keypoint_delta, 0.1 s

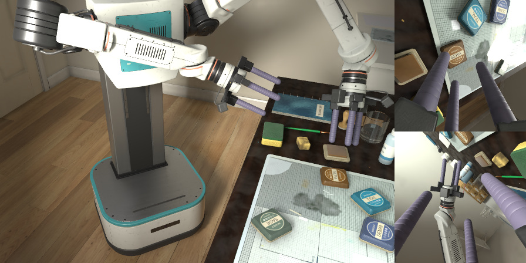R 218 467 877, 92 36 -19, -35 93 7, 98. L 418 553 792, -10 86 -49, -20 -50 -84, 55. Camera 665, 1 56 83, 100 -2 0

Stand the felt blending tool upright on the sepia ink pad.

R500500500501501500501501500 L524477545503527529508504527
